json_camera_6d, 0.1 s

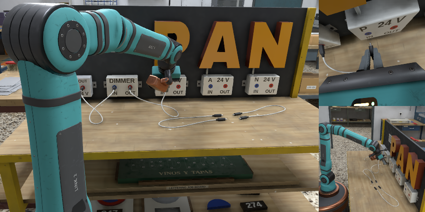R 22 -75 1155, -5 58 81, 100 -2 7, 11. Camera 440, 1 -93 -37
{"arm": {"position": [0.022, -0.075, 1.155], "rotation": [-0.059, -0.813, 0.579, 0.997, -0.021, 0.073], "gripper": 0.011}}

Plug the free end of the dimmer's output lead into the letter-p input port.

{"arm": {"position": [0.021, -0.079, 1.164], "rotation": [-0.055, -0.816, 0.575, 0.997, -0.014, 0.076], "gripper": 0.000}}
